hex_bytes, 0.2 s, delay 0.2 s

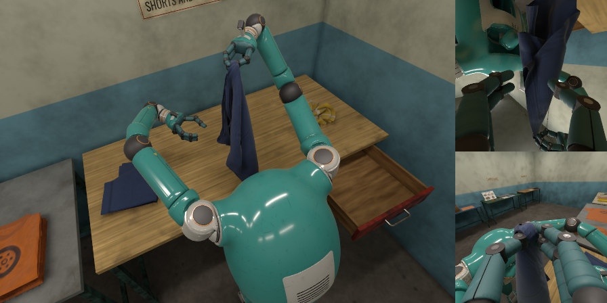R -20 428 771, -39 18 -90, -92 1 40, 0, tips 0 -2 143, 12 7 148, -12 1 146. L -180 723 791, 88 21 -42, 43 -1 90, 55, tips 0 37 146, 12 -36 147, -12 -35 147. Base. Camera 1871, -6 73 68, 100 8 0

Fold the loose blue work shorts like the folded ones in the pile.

800800800800800800FFF8008008008008008008008008008008008008008008008F9800800800800800800800800800800800800
